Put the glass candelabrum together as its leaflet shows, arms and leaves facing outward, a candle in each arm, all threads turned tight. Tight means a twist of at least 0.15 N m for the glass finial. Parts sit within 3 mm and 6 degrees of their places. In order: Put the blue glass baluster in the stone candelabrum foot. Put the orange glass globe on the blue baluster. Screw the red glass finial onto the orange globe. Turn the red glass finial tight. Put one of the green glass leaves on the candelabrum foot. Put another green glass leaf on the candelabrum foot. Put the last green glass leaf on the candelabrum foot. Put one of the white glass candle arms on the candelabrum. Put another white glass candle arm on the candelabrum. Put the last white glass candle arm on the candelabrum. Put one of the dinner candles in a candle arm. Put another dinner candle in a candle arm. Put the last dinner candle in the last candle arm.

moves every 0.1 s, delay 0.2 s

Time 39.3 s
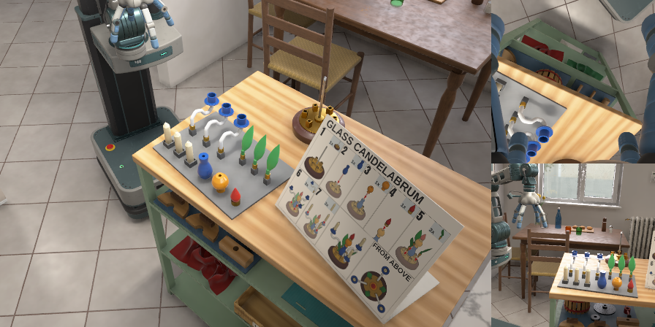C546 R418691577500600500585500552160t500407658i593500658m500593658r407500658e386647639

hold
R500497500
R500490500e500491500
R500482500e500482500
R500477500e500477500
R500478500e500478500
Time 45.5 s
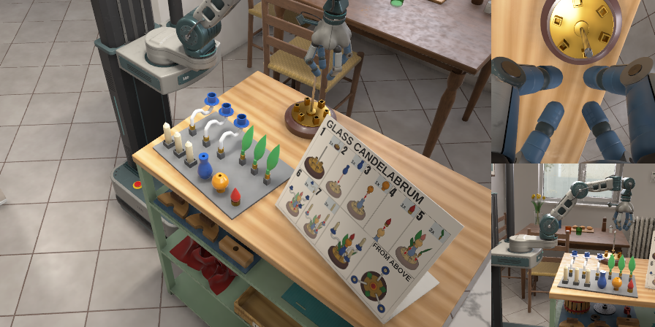C546 R557701538500600500596500527036t500472658i527500658m500527658r473500658e496648574

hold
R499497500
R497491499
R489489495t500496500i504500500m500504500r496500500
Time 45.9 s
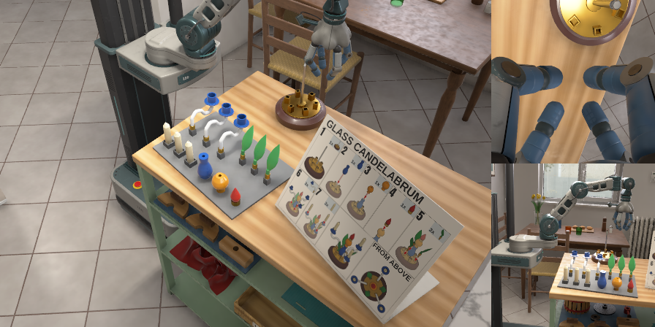C546 R557701538500600500596500527036t500472658i527500658m500527658r473500658e495648574

R474495486
R460504478m500504500
R452510474500501500500
R451513474500501500500
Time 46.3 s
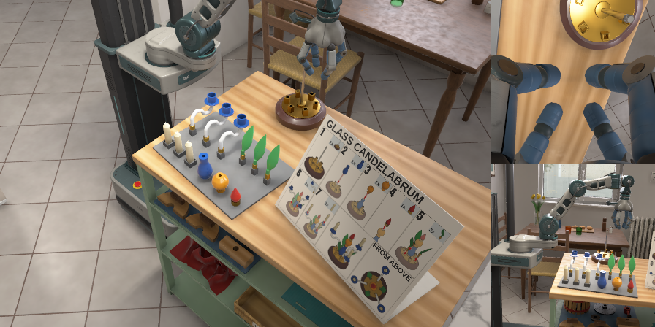C546 R549699534500600500596500527042t500469658i530500658m500530658r470500658e492646573

R451513474500501500500
R451513473500502500500
R451513472
R452513472500502501500
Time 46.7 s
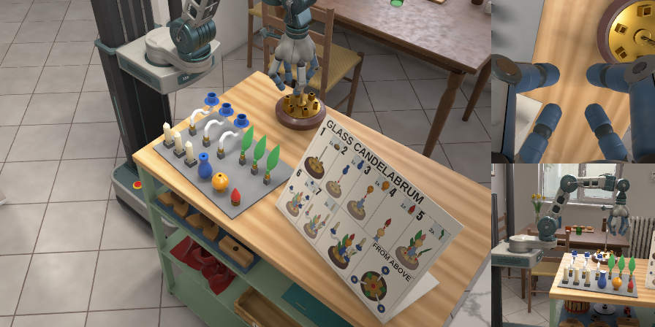C546 R529704523501600500597500526044t500468658i531500658m500532658r469500658e476640572

R452513472500502501500
R452514471
R452513471500501500500
R453513470
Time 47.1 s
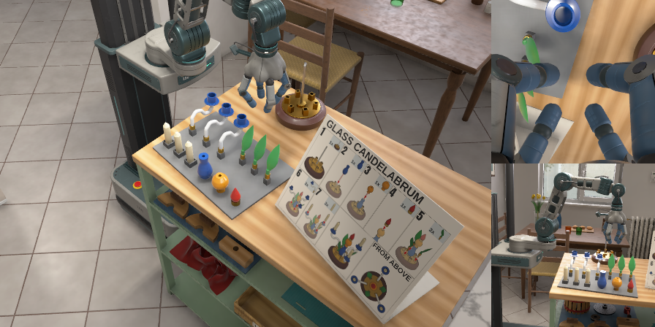C546 R508710511500600500597500523044t500468658i531500658m500532658r469500658e465638568

R454513470500501500500
R454514470
R453514469499501500500
R455516470
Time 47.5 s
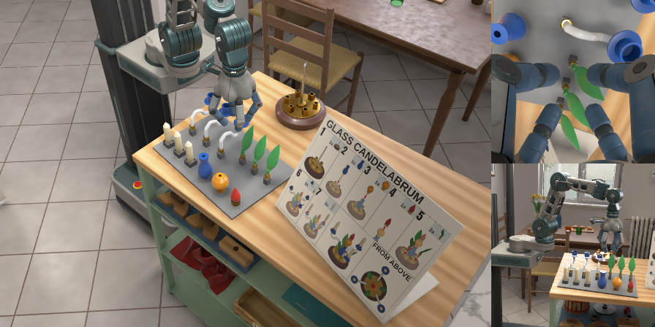C546 R488716498501600501598499522044t500468658i531500658m500532658r469500658e457638562

R461519473500501501500
R470521479
R485520489
R496515497499500500500
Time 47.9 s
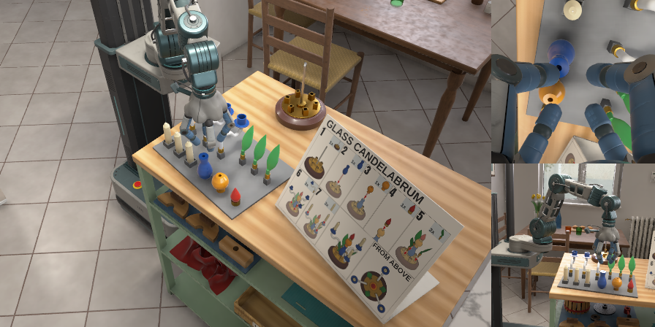C546 R470723486500600501598500521044t500468658i531500658m500532658r469500658e450640554

R500508500
hold
hold
hold
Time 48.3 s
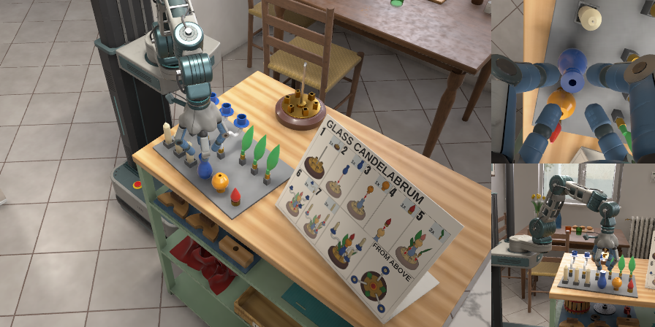C546 R468729484500600500598500521044t500468658i531500658m500532658r469500658e449642550

R501505500
R500511500
R500516500
R500519501
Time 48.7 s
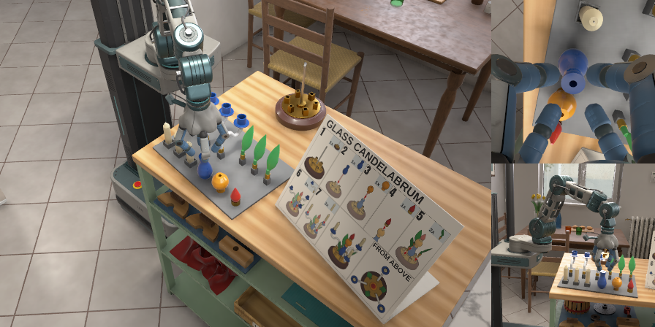C546 R468730484500600500598500521044t500468658i531500658m500532658r469500658e449642550

R500517501
R500512500
R500506500
hold
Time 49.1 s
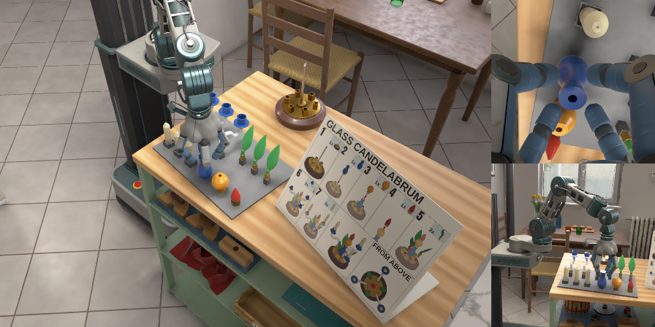C546 R468737484500600500598500521044t500468658i531500658m500532658r469500658e449643548

hold
Rt500506500i494500500m500493500r506500500
Rt500512500i488500500m500487500r512500500
Rt500512500i488500500r512500500
Rt500508497i487500495m500487495r513500495
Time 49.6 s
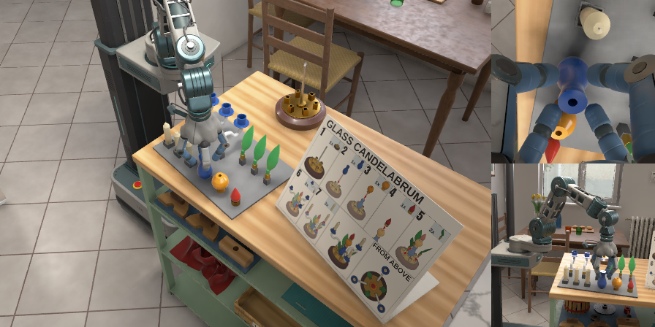C546 R468738484500600500598500521039t500471658i529500658m500529658r471500658e450643548

Rt500501500i496500500m500497500r504500500
Rt500507497i489500495m500489495r511500495
Rt500516493i478500488m500477488r522500488
Rt500525485i464500475m500464475r536500475
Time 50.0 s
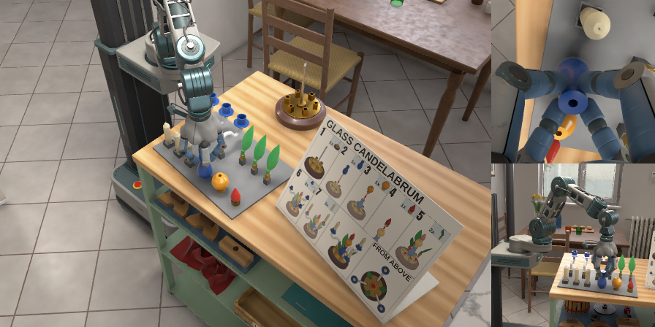C546 R468738484500600500598500521022t500479657i520500657m500520657r480500657e450643548

hold
Rt500521487i468500479m500468478r532500479
Rt500520488i469500480m500469479r531500480
Rm500468479
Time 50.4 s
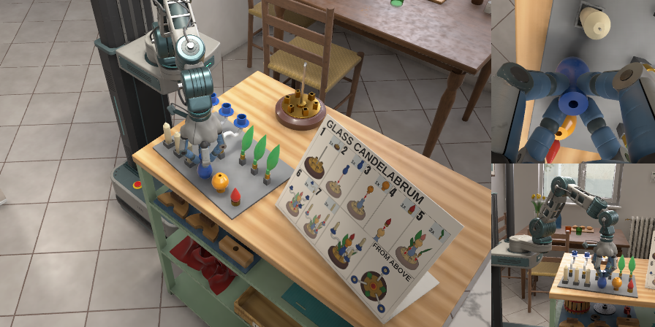C546 R468738484500600500598500521018t500482656i519500657m500519657r481500656e450643548

Rt500521488i468500479m500467478r532500479
Ri467500478m500466477r533500478
hold
R500498500
R500492500
R500484500
R503476503
R507470507
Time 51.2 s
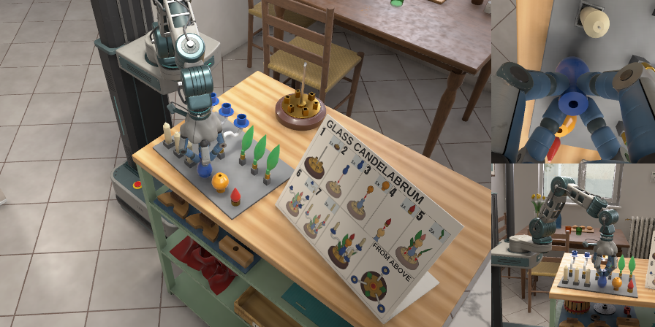C546 R468736484500600500598500521018t500481656i519500657m500518657r481500656e450643548

R514468513
R520469519
R526470525
R531471530
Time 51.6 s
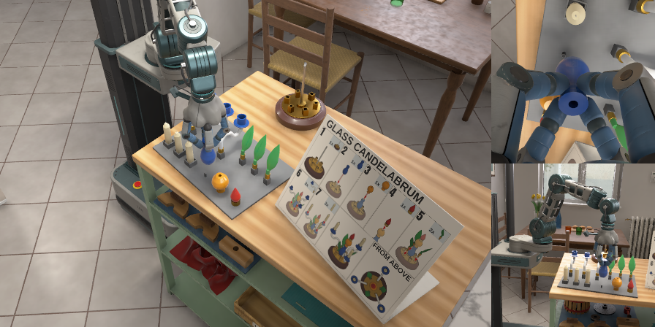C546 R472724488500600500598500521018t500481656i519500657m500518657r482500656e450640553

R534471532
R535472533
R535474533
R535475534
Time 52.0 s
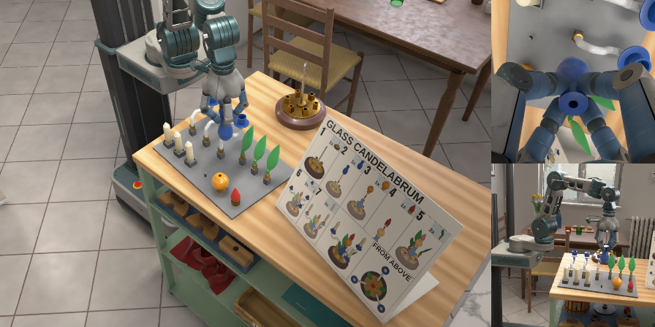C546 R485712501500600500598500521018t500481656i519500656m500518657r482500656e453637564

R536476534
R537477534501501500500
R537479534
R537480535
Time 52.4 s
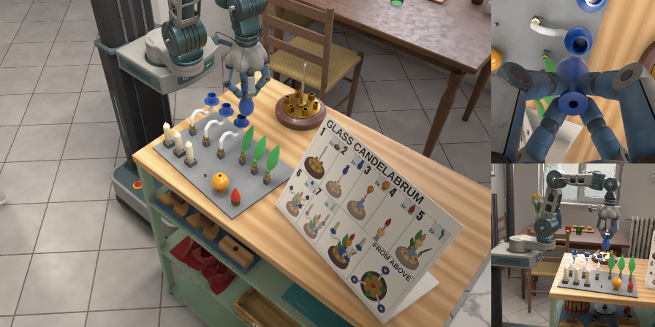C546 R502700517500600500598500520018t500481656i519500657m500518657r482500656e459635575

R536480535500500500500
R536481535
R537482536
R537483536
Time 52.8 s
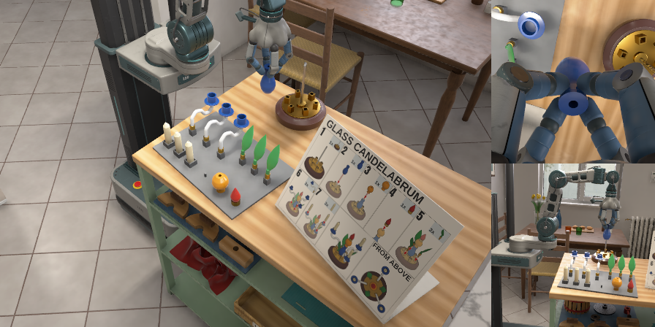C546 R516693530500600500598500520018t500481656i519500656m500518657r482500656e463635579

R538484536
R538486536
R536489534500499500500
R532493530
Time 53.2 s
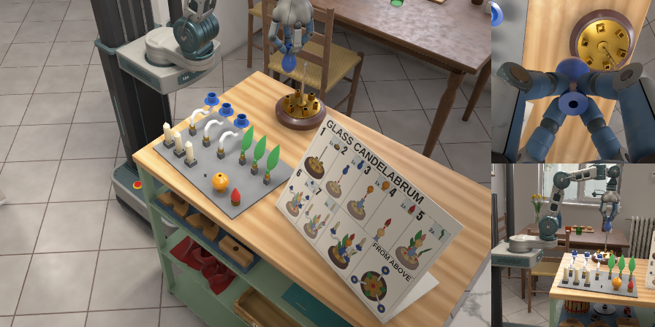C546 R532686545500600500598500520018t500481656i519500656m500518657r482500656e472636583

R521501520
R510507510
R502506502
R500502500
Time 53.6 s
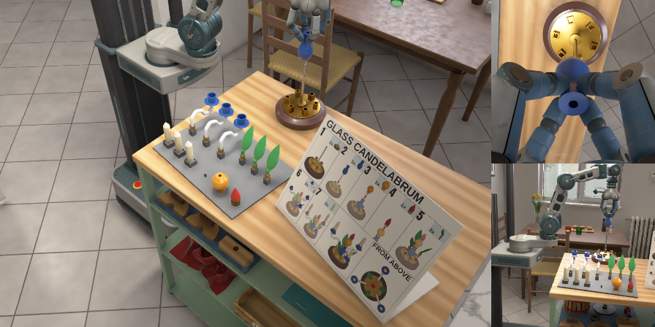C546 R543685556499600500598501521018t500481656i519500656m500518657r482500656e481638587

hold
hold
hold
hold
R501503500
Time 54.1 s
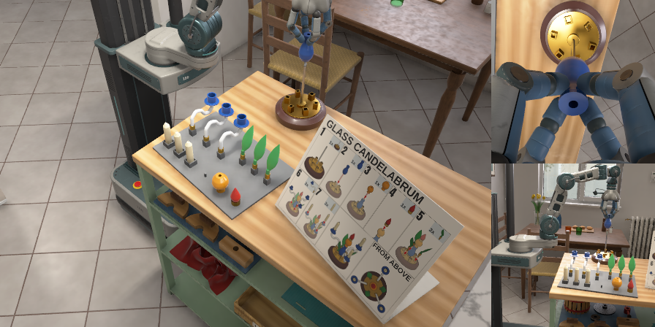C546 R544686556500600500598500521018t500481656i519500656m500518657r482500656e481638587

R502506499
R501506499
R500505500
R499504500
R499505500
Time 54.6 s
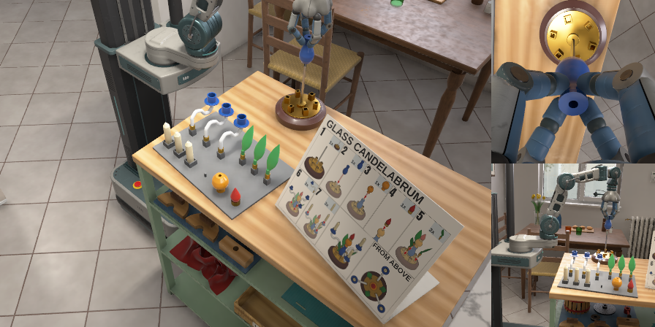C546 R544688556500600500598500521018t500481656i519500657m500518657r482500656e480638587

R500505499
R499505500
R499504500e499499504
hold
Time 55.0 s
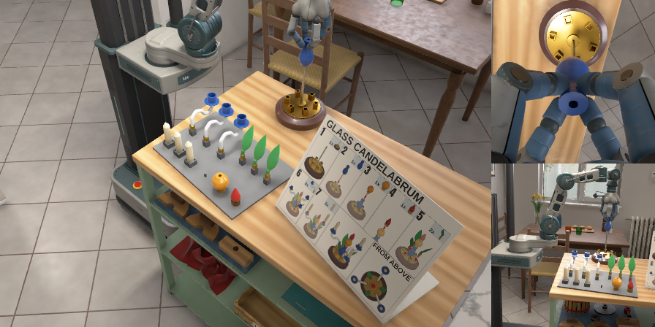C546 R544690556500600500598500521018t500481656i519500656m500518657r482500656e480637587

hold
hold
hold
hold
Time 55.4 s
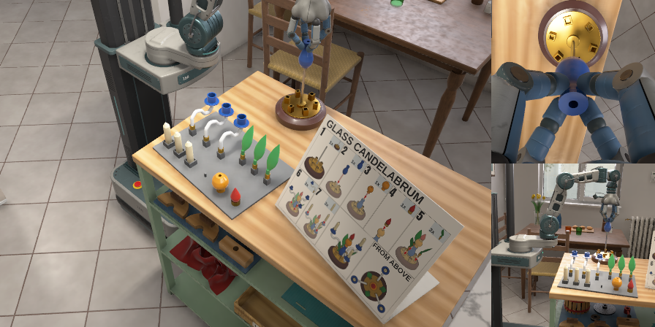C546 R544691556500600500598500521018t500481656i519500656m500518657r482500656e480637588

R499505500t500520489r532499478
R499513500
R499522500
R500529500
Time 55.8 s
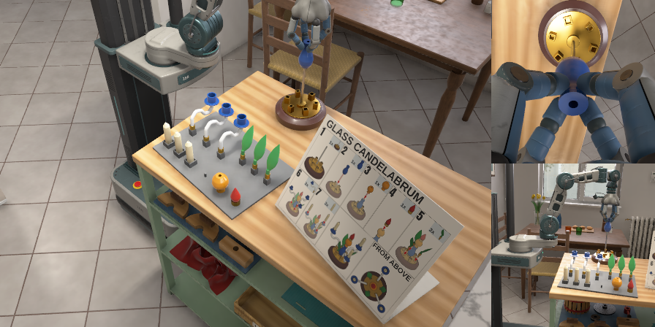C546 R544693556500600500598500521018t500481656i519500656m500518657r482500656e479637588

R500533500
R500534500
R499533500
R500533500
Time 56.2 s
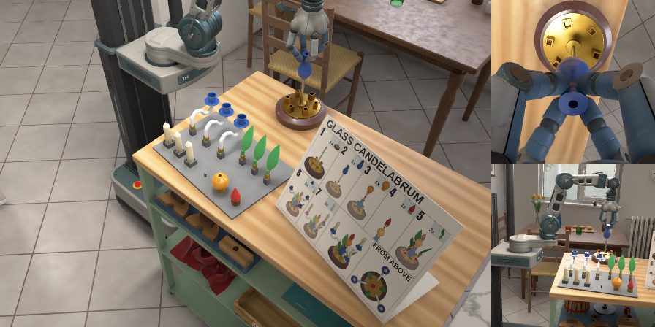C546 R544704556500600500598500521018t500481656i519500656m500518657r482500656e479637588

R500532500
R500530500
R500524500
R500518500
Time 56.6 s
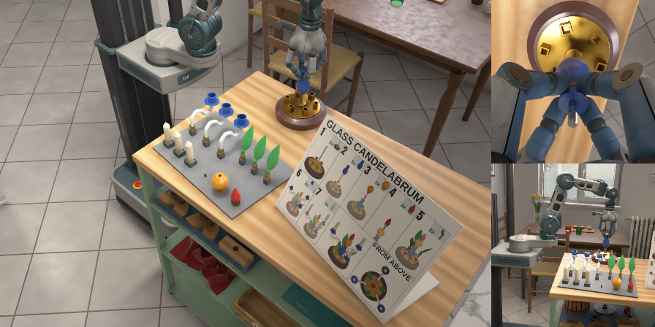C546 R544718556500600500598500521018t500481656i519500657m500518657r482500656e481638587

R500512500
R500509500
R500505500
hold
